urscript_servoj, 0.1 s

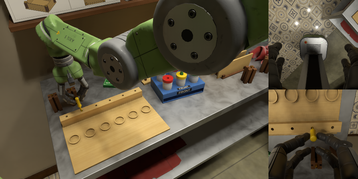R joints 20 41 1 51 143 114 73, 607 -388 100, 0 0 -100, 64 76 0, 11, tips 18 -13 147, 18 14 147, -18 12 146, -18 -12 146. L joints -31 -34 86 61 119 149 -120, 388 15 218, 0 0 -100, 0 -100 0, 126, tips 18 74 147, 18 -74 147, -18 -74 147, -18 74 147. Torso joints 812. Base. Camera 178 0 554, 34 -70 -63, -92 -39 -6
servoj([0.3468, 0.7217, 0.0199, 0.8826, 2.4879, 1.9828, 1.2720]) # right
rq_move(232) # right
set_thumb([0.018, -0.013, 0.147]) # right
set_index([0.018, 0.014, 0.147]) # right
set_middle([-0.018, 0.012, 0.146]) # right
set_ring([-0.018, -0.012, 0.146]) # right
servoj([-0.5369, -0.5902, 1.5021, 1.0623, 2.0759, 2.6012, -2.0994]) # left
rq_move(0) # left
set_thumb([0.018, 0.074, 0.147]) # left
set_index([0.018, -0.074, 0.147]) # left
set_middle([-0.018, -0.074, 0.147]) # left
set_ring([-0.018, 0.074, 0.147]) # left
set_torso([0.812])
set_base([0.000, 0.000, 0.0000])

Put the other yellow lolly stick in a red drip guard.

servoj([0.3478, 0.7038, 0.0521, 0.9139, 2.4517, 2.0498, 1.2350]) # right
rq_move(255) # right
set_thumb([0.018, 0.003, 0.139]) # right
set_index([0.018, -0.012, 0.134]) # right
set_middle([-0.018, -0.011, 0.134]) # right
set_ring([-0.018, 0.011, 0.134]) # right
set_base([0.000, 0.000, 0.0006])
